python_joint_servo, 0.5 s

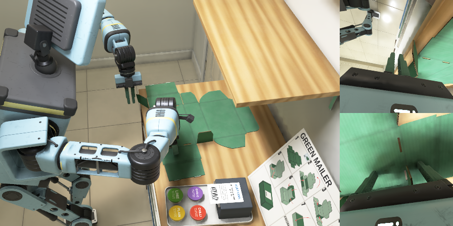R joints 114 23 -101 96 -98 77 -107, 517 -74 16, 14 0 -99, 3 -100 0, 110. L joints 116 58 -101 132 -90 59 -17, 373 152 49, 2 -40 -92, 100 3 1, 10. Torso joints 430. Base. Camera 325 -985 1188, 13 67 -73, 98 -18 1
right.servo_j([1.998, 0.401, -1.768, 1.679, -1.717, 1.336, -1.862])
right.gripper.move(0.110)
left.servo_j([2.016, 1.013, -1.764, 2.297, -1.563, 1.034, -0.291])
left.gripper.move(0.010)
torso.move(0.430)
base.move(0.000, 0.000, 0.000)

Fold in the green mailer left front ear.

right.servo_j([1.974, 0.395, -1.782, 1.661, -1.739, 1.313, -1.866])
left.servo_j([2.005, 1.048, -1.738, 2.152, -1.461, 1.065, -0.495])
left.gripper.move(0.013)
